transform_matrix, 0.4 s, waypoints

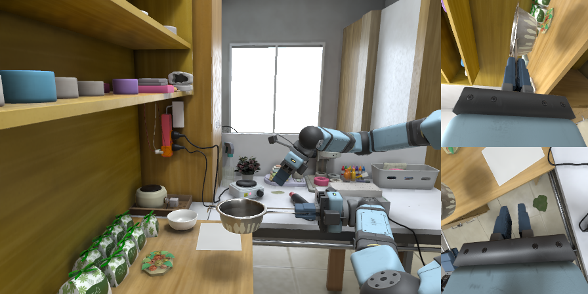R 578 -317 222, 54 1 -84, -16 -98 -12, 16. L 527 -102 206, 100 1 -4, -4 0 -100, 4. Camera 596 695 535, 17 -96 -20, -98 -18 0
right matrix: 0.822 -0.165 0.545 0.578 -0.205 -0.979 0.013 -0.317 0.531 -0.122 -0.839 0.222; gripper: 0.016
left matrix: 0.005 -0.040 0.999 0.527 -1.000 0.000 0.005 -0.102 0.000 -0.999 -0.040 0.206; gripper: 0.004

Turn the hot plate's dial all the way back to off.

right matrix: 0.740 -0.386 0.551 0.588 -0.490 -0.871 0.048 -0.458 0.461 -0.305 -0.833 0.174
left matrix: 0.051 -0.026 0.998 0.519 -0.999 -0.002 0.051 -0.005 0.001 -1.000 -0.026 0.211; gripper: 0.000
